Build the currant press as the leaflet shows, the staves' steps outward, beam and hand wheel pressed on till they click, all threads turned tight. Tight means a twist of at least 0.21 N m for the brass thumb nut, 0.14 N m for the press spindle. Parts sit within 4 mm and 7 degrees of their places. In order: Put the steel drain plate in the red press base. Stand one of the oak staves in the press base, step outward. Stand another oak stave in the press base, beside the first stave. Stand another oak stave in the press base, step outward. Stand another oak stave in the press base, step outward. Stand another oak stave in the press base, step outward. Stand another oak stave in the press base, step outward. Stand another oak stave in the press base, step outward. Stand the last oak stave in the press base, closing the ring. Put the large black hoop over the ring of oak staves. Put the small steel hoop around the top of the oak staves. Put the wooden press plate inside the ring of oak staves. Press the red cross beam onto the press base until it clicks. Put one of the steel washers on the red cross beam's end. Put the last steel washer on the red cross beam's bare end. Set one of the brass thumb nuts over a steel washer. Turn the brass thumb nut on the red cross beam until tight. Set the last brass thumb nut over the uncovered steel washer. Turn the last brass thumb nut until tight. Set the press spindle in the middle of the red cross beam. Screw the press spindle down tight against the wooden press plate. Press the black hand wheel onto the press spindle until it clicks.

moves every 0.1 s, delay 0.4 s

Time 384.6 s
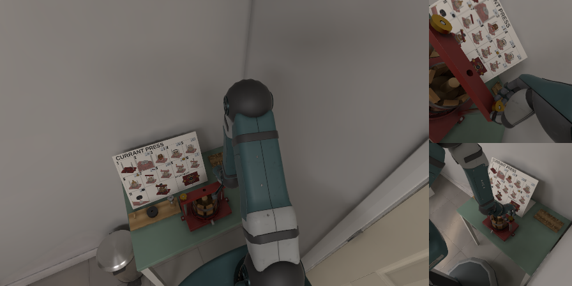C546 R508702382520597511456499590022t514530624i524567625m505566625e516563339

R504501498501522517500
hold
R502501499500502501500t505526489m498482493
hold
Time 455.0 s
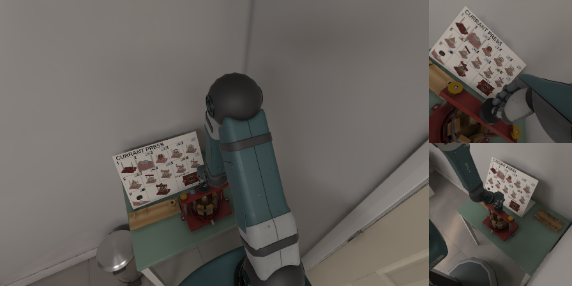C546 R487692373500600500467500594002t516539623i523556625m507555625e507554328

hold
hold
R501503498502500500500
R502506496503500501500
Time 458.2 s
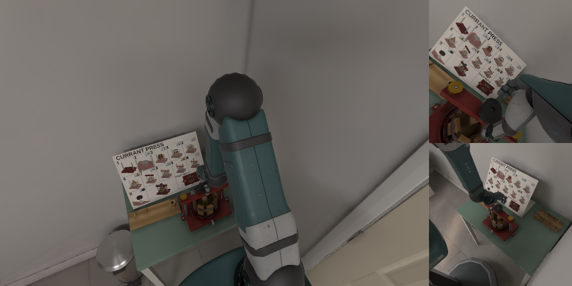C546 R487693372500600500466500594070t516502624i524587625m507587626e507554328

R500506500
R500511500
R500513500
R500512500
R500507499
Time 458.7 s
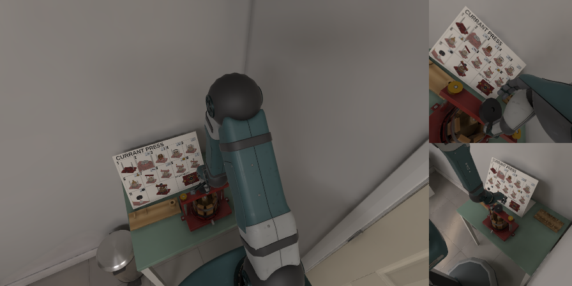C546 R487693373500600500466500594066t515506624i524587625m507587626e507554328

R500503499
hold
Rt500507500i500493500m499494499
Rt500513500i500487500m499488499
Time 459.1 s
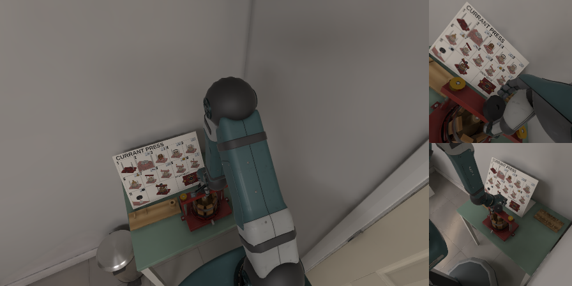C546 R487698373500600500466500594066t515506624i524587625m507587626e506558332

Ri500487500m500488500
Rt500511500i500488500m500488500
Rt500502500i500498500m500499500
Rt501513498i499495499m500495498
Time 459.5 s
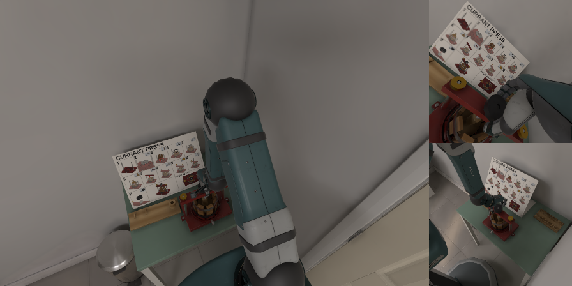C546 R487698372500600500466500594060t515509624i524584625m506584625e505559332

Rt502523495i499490498m500491497
Rt502526494i499487497m500488496
Rt502526494i499484497m499485496
hold
hold
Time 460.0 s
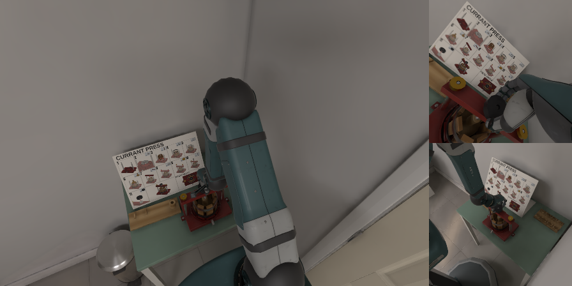C546 R487698373500600500466500594048t515515625i524578626m506578626e505559332

R500498500t502526494
hold
R500498500
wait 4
Rt501514498i499493499m500493499
Rt500501500i500500501m500499500
R500499500t500498500i500502500m500502500
R500500500t500496500i500504500m500504500
Rt500491499i500509499m500509499
Rt500491500m500508500
Rt500495500i500504500m500504500
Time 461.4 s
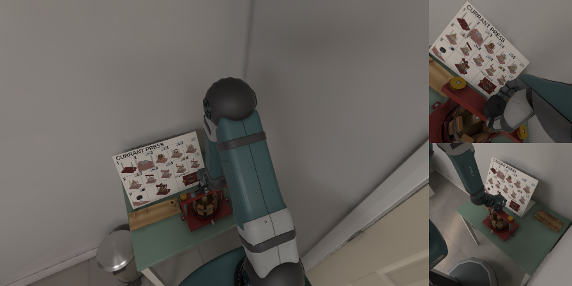C546 R487698373500600500466500594047t515516625i524578626m506578626e506558332

hold
R500499500t500501500
R501489499
R501478498t500501500
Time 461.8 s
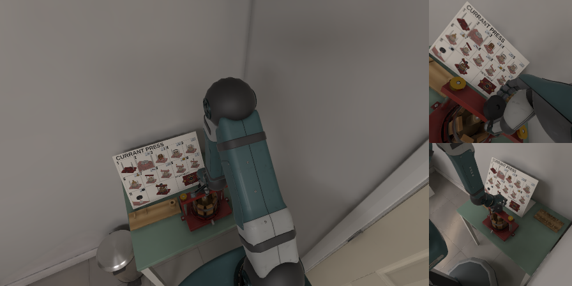C546 R487698373500600500466500594063t515508624i524586625m506586625e505558332

R503470493
R505468488
R506469484
R506473484
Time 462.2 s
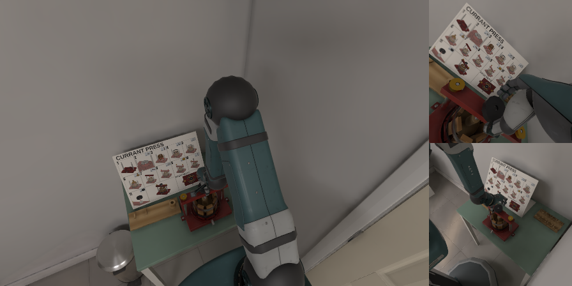C546 R487695372500600500466500594065t515507624i524586625m506587625e506557331

R504483490
R502494496
hold
hold
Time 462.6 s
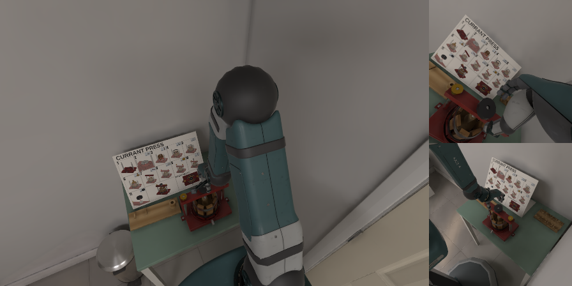C546 R489682367500600500466500594064t515507624i524586625m506587625e510546319

hold
hold
hold
hold
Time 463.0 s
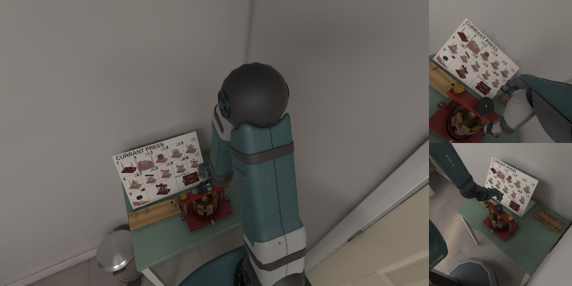C546 R490679365500600500466500594064t515507624i524586625m506587625e512543314

hold
hold
hold
hold
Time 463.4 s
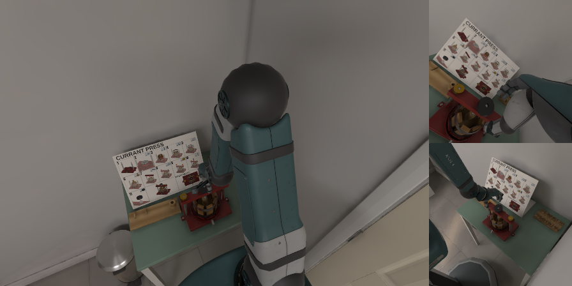C546 R490679366500600500466500594064t515507624i524586625m506587625e512543314

hold
hold
hold
hold
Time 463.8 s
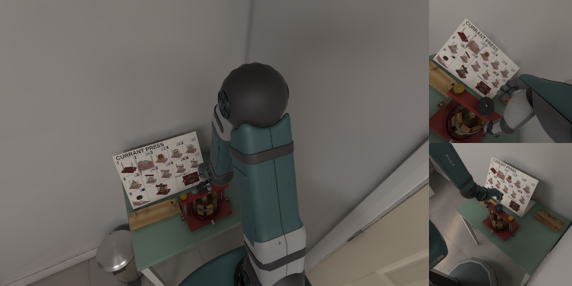C546 R490679366500600500466500594064t515507624i524586625m506587625e512543314

hold
hold
hold
hold
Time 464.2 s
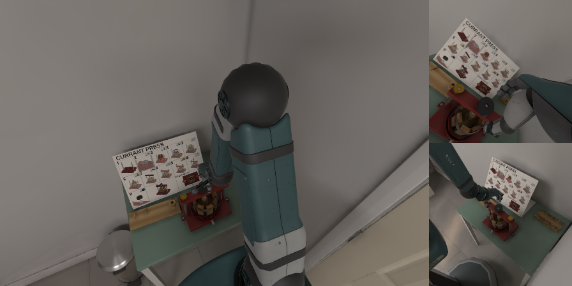C546 R490679366500600500466500594064t515507624i524586625m506587625e512543314

done
